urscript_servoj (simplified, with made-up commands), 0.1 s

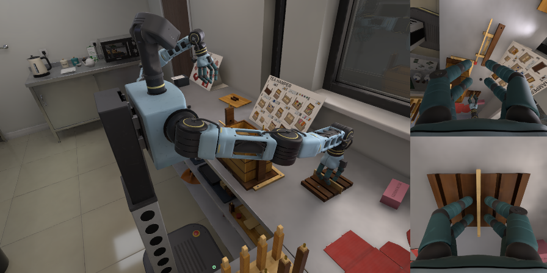R joints 77 30 -90 40 88 -77 8, 612 -329 40, 0 0 -100, 100 2 0, 19, tips 19 -18 131, 19 18 131, -19 18 131, -19 -18 131. L joints 105 78 -74 117 -74 101 62, 411 299 342, 19 -15 -97, 93 33 13, 22, tips 19 19 131, 19 -19 131, -19 -19 131, -19 19 131. Torso joints 723. Base. Camera -112 -763 753, 33 77 -54, 89 -45 -9
right: servoj([1.3357, 0.5283, -1.5698, 0.6911, 1.5276, -1.3392, 0.1450])
right: rq_move(211)
right: set_thumb([0.019, -0.018, 0.131])
right: set_index([0.019, 0.018, 0.131])
right: set_middle([-0.019, 0.018, 0.131])
right: set_ring([-0.019, -0.018, 0.131])
left: servoj([1.8269, 1.3593, -1.2956, 2.0399, -1.2883, 1.7636, 1.0784])
left: rq_move(206)
left: set_thumb([0.019, 0.019, 0.131])
left: set_index([0.019, -0.019, 0.131])
left: set_middle([-0.019, -0.019, 0.131])
left: set_ring([-0.019, 0.019, 0.131])
set_torso([0.723])
set_base([0.000, 0.000, 0.0000])

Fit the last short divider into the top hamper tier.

right: servoj([1.3356, 0.5286, -1.5705, 0.6924, 1.5260, -1.3382, 0.1465])
right: rq_move(214)
right: set_thumb([0.019, -0.015, 0.131])
right: set_index([0.019, 0.015, 0.131])
right: set_middle([-0.019, 0.015, 0.131])
right: set_ring([-0.019, -0.015, 0.131])
left: set_thumb([0.019, 0.019, 0.132])
set_base([0.000, 0.000, 0.0002])
